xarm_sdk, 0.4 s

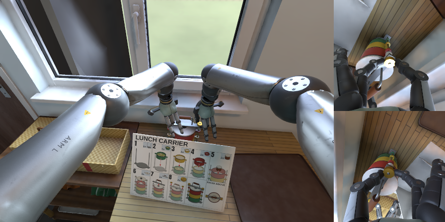R 714 -120 985, 8 7 -99, -88 -47 -11, 20, tips 0 -20 144, 23 95 135, 0 17 146, -23 95 136. L 723 35 986, 12 -9 -99, 87 48 6, 20, tips 0 20 145, 23 -94 136, 0 -17 146, -23 -94 136. Base. Head 4 41. Camera 143 6 1564, 75 5 -66, 7 -100 0
right.set_servo_cartesian([714.3, -120.2, 985.2, -173.9, 1.2, -61.6])
right.set_gripper_position(132)
right.move_thumb(0.0, -20.3, 144.3)
right.move_index(23.0, 95.3, 135.3)
right.move_middle(0.0, 17.0, 145.7)
right.move_ring(-23.0, 94.6, 135.9)
left.set_servo_cartesian([723.1, 35.1, 986.2, 176.5, 7.6, 118.5])
left.set_gripper_position(134)
left.move_thumb(0.0, 20.3, 144.7)
left.move_index(23.0, -94.5, 135.7)
left.move_middle(0.0, -17.2, 146.1)
left.move_ring(-23.0, -94.5, 135.6)
base.move(0.0, 0.0, 0.0)
head.move(4.0, 40.9)

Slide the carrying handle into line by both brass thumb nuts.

right.set_servo_cartesian([714.5, -121.0, 985.3, -173.8, 2.0, -70.1])
right.set_gripper_position(24)
right.move_thumb(0.0, 8.3, 129.9)
right.move_index(23.0, 85.5, 141.1)
right.move_middle(0.0, -21.4, 122.4)
right.move_ring(-23.0, 87.9, 139.5)
left.set_servo_cartesian([722.0, 34.7, 986.2, 175.4, 7.2, 110.0])
left.set_gripper_position(33)
left.move_thumb(0.0, -8.9, 130.0)
left.move_index(23.0, -82.6, 142.7)
left.move_middle(0.0, 22.4, 122.4)
left.move_ring(-23.0, -83.3, 142.4)
